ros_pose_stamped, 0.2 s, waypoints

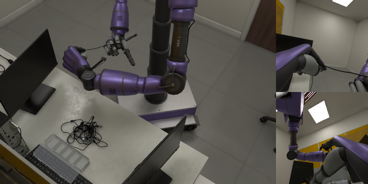R 294 186 979, -20 98 -1, 51 12 85, 168, tips 26 -18 216, 42 186 217, 11 184 219, -17 70 115, -37 68 105. L 560 134 1009, -23 -82 -53, -78 48 -41, 0, tips 13 -86 213, 33 -78 216, 12 -79 110, -18 -75 98, -39 -73 89. Camera 471 1529 2286, -12 -62 -78, -98 17 2
right_pose: {position: {x: 0.2936, y: 0.1864, z: 0.9790}, orientation: {x: -0.122, y: -0.702, z: -0.653, w: 0.257}}
right_gripper: {position: 0.1680}
right_thumb: {thumb_x: 0.0260, thumb_y: -0.0183, thumb_z: 0.2162}
right_index: {index_x: 0.0418, index_y: 0.1865, index_z: 0.2169}
right_middle: {middle_x: 0.0107, middle_y: 0.1837, middle_z: 0.2189}
right_ring: {ring_x: -0.0173, ring_y: 0.0705, ring_z: 0.1153}
right_little: {little_x: -0.0371, little_y: 0.0684, little_z: 0.1045}
left_pose: {position: {x: 0.5600, y: 0.1339, z: 1.0094}, orientation: {x: 0.338, y: -0.805, z: 0.380, w: 0.304}}
left_gripper: {position: 0.0000}
left_thumb: {thumb_x: 0.0132, thumb_y: -0.0862, thumb_z: 0.2125}
left_index: {index_x: 0.0331, index_y: -0.0775, index_z: 0.2157}
left_middle: {middle_x: 0.0116, middle_y: -0.0790, middle_z: 0.1095}
left_ring: {ring_x: -0.0178, ring_y: -0.0752, ring_z: 0.0980}
left_little: {little_x: -0.0388, little_y: -0.0732, little_z: 0.0890}

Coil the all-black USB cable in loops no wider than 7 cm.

right_pose: {position: {x: 0.2946, y: 0.1984, z: 0.9986}, orientation: {x: -0.058, y: -0.693, z: -0.681, w: 0.227}}
right_index: {index_x: 0.0438, index_y: 0.1905, index_z: 0.2149}
right_middle: {middle_x: 0.0097, middle_y: 0.1837, middle_z: 0.2199}
right_ring: {ring_x: -0.0177, ring_y: 0.0698, ring_z: 0.1153}
right_little: {little_x: -0.0373, little_y: 0.0685, little_z: 0.1040}
left_pose: {position: {x: 0.5514, y: 0.1395, z: 1.0088}, orientation: {x: 0.360, y: -0.793, z: 0.384, w: 0.307}}
left_thumb: {thumb_x: 0.0282, thumb_y: -0.1016, thumb_z: 0.2069}
left_index: {index_x: 0.0338, index_y: -0.0634, index_z: 0.2091}
left_middle: {middle_x: 0.0114, middle_y: -0.0781, middle_z: 0.1100}
left_ring: {ring_x: -0.0174, ring_y: -0.0752, ring_z: 0.0975}
left_little: {little_x: -0.0377, little_y: -0.0737, little_z: 0.0891}
